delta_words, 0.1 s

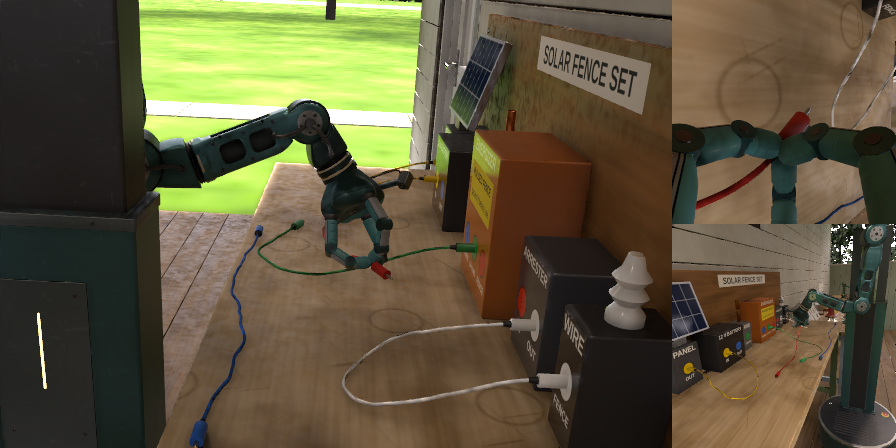R 76 391 986, 33 71 -62, -49 -43 -76, 1, tips 0 -11 137, 4 2 133, -10 6 137. Base. Camera 469, 1 32 95, 100 -5 0

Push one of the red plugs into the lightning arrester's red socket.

R right 25 up 8 near 20 tipnear 1 ccw 9 close 1t500512491i489494491m515491487 B500500500
